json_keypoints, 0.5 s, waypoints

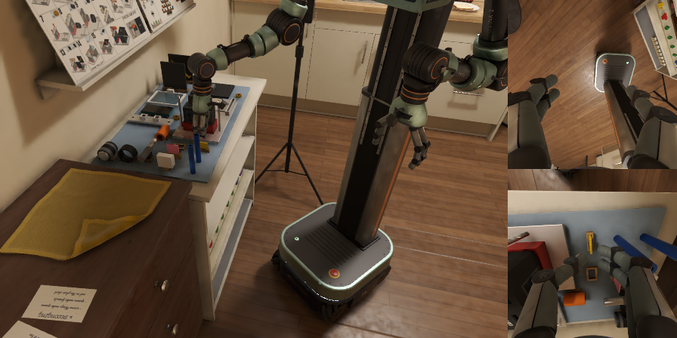R 489 -320 92, 7 2 -100, 74 67 7, 14, tips 0 -16 145, 12 15 147, -12 15 147. L 252 252 254, 0 0 -100, 0 -100 0, 100, tips 0 60 146, 12 -58 147, -12 -58 147. Base. Camera 997 613 789, -48 -61 -63, -79 61 2
{"right": {"points": [480.3, -322.0, 211.8, 476.4, -331.4, 91.0, 501.8, -308.3, 93.3], "thumb": [0.0, -16.3, 145.4], "index": [11.5, 15.5, 146.7], "middle": [-11.5, 15.1, 146.6]}, "left": {"points": [252.2, 251.8, 374.1, 252.0, 191.8, 254.0, 252.0, 312.0, 254.1], "thumb": [0.0, 59.5, 145.7], "index": [11.5, -57.8, 146.8], "middle": [-11.5, -57.8, 146.8]}, "base": [0.0, 0.0, 0.000]}

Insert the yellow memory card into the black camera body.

{"right": {"points": [479.7, -321.7, 181.8, 477.5, -329.5, 61.1, 499.4, -309.6, 63.1], "thumb": [0.0, -12.3, 145.4], "index": [11.5, 11.5, 146.7], "middle": [-11.5, 11.1, 146.6]}, "left": {"points": [252.9, 251.8, 373.9, 252.8, 192.0, 253.8, 252.7, 311.8, 253.9], "thumb": [0.0, 58.7, 145.3], "index": [11.5, -57.7, 147.0], "middle": [-11.5, -57.7, 147.0]}, "base": [0.4, -0.1, 0.000]}
